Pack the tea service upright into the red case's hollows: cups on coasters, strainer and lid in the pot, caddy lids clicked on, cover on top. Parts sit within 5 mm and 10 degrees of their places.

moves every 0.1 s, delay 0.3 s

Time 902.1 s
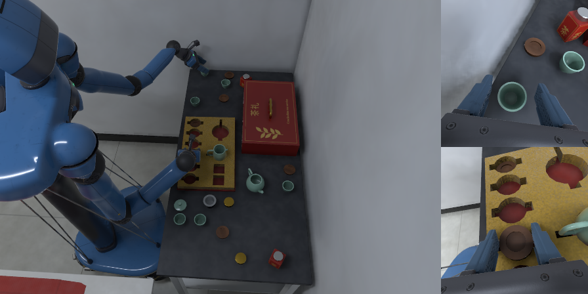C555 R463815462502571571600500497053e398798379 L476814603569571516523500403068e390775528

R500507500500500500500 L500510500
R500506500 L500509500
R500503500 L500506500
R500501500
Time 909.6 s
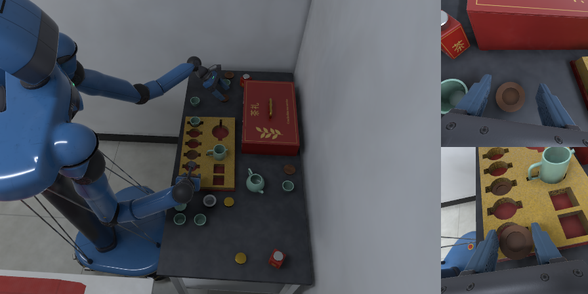C555 R464810428504571570600500495053e388798376 L503819555568571479471500404072e402775516

L500500500
hold
hold
hold
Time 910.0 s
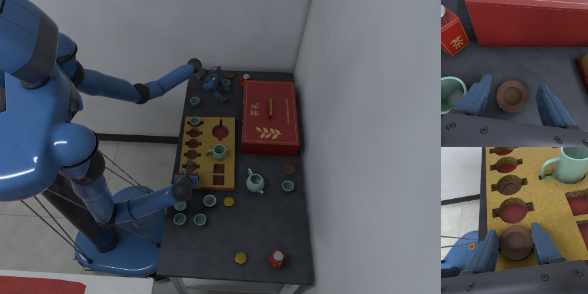C555 R462815430502571571600500497053e386798376 L503820555568571480471500404072e402776516

hold
R500499500
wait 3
R500501500
R500502500
R500504500
R500506500 L500500500
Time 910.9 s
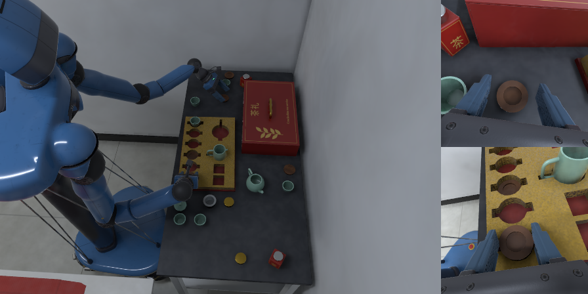C555 R462815430502571571600500497053e386798376 L503820555568571480471500404072e402776516

R500507500 L500503500
R499507500 L500506499
R499505500 L499507499
R500503500 L499506500
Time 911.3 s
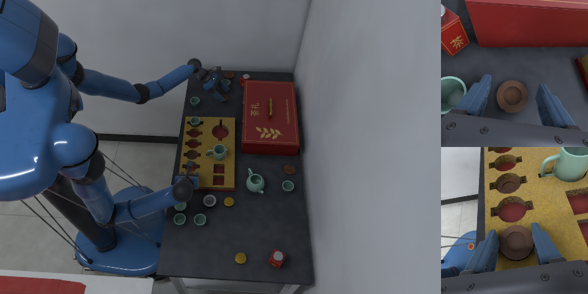C555 R462816430502571571600500497053e386798376 L503820555568571480471500404072e402776516

L500503500
hold
L500500500
R500500500500500500510 L500500500500500500460
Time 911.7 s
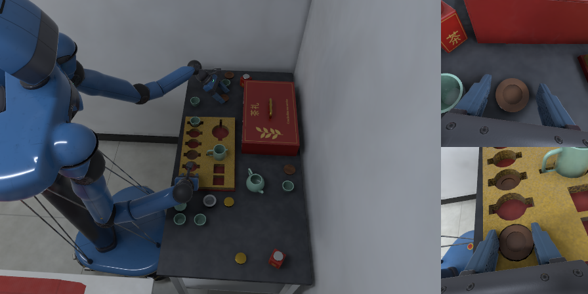C555 R462819431502571571600500497053e385798375 L503823555568571480471500404072e402776516

R500500500500500500506 L500499500500500500460
L500499500500500500460
L499500500500500500460
L499500500500500500490
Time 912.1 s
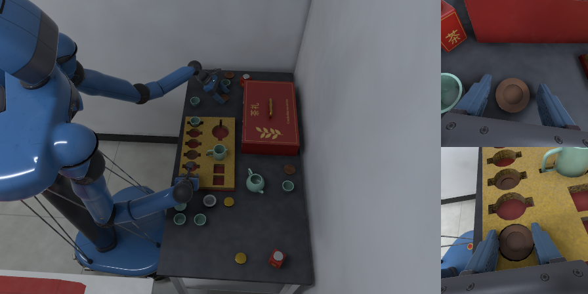C555 R462819431502571571600500497053e385798375 L503824555568571480471500404063e402776516

L500500500500500500490
R500495499 L500495500500500500490
R500486499 L500487499
R508479492500501500500 L496480490500503500500
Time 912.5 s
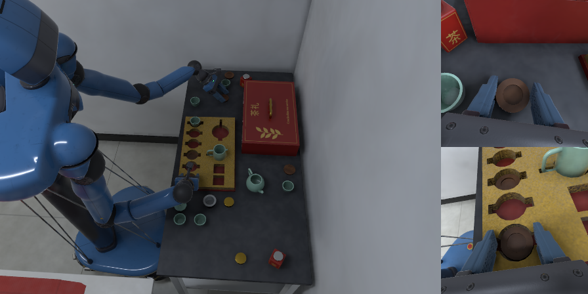C555 R462819431502571571600500497059e385798375 L503823555568571480471500404053e402776516

R521478479500503500500 L491476474500509500500
R531481470500505500500 L486478461499513500500
R536487465500506500500 L484483454499515500500
R537492463500506500508 L483488450500517500500
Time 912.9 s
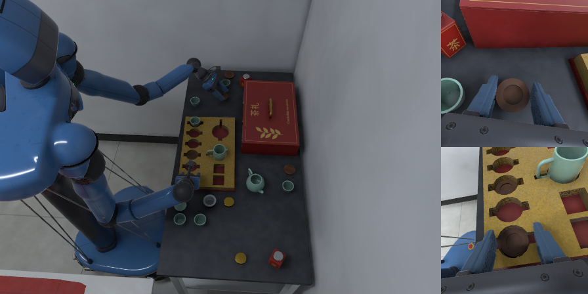C555 R465812428503571571600500496059e388798376 L502817552567571478468500405053e401777515

R538494462499507500500 L482489449500517500500
R538495462499507500500 L482491449499517500500
R538495462500506500500 L481494449499518500500
R539495462500506500500 L481495449499518501500
